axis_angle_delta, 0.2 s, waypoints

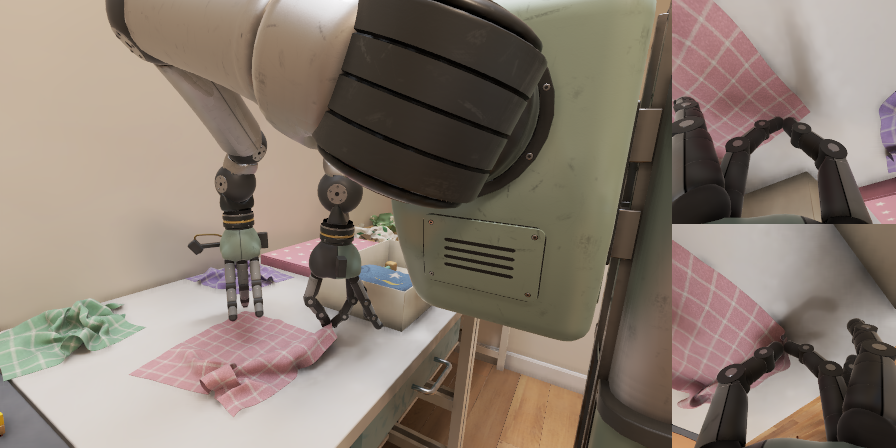R 331 -71 50, 3 -1 -100, -70 -71 -1, 0, tips 0 -9 145, 23 77 145, 0 7 147, -23 84 143. L 523 -40 48, -6 -4 -100, 75 -66 -2, 0, tips 0 7 146, 23 -96 135, 0 -7 148, -23 -98 134. Base. Camera -17 461 352, 54 -82 -19, -83 -55 5

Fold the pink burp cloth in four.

right thumb: 0.0 1.6 -0.7; index: 0.0 0.0 0.0; middle: 0.0 -2.5 -1.4; ring: 0.0 0.5 -0.4
left position: 0.1 0.0 -0.2; rotation: -0.05 -0.79 -0.62 0.8; gripper: 1.9; thumb: 0.0 1.6 -0.1; index: 0.0 -0.7 -0.6; middle: 0.0 -1.3 -0.1; ring: 0.0 -0.4 -0.4
base: 0.0 0.0 0.0
